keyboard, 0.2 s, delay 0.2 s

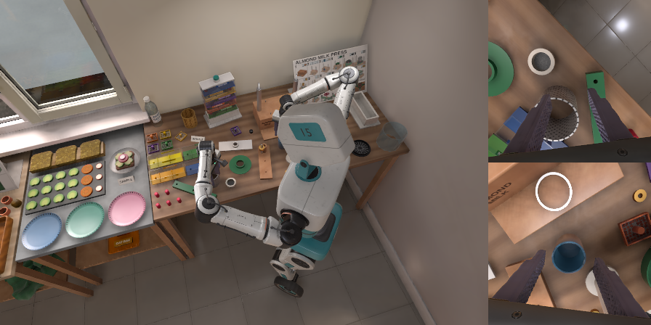R 150 1291 1007, 0 100 0, 91 0 -41, 75. L -218 1263 730, 0 100 0, -37 0 -93, 57. Base. Camera 1391, -5 84 54, 100 5 0

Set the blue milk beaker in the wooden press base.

R> f16
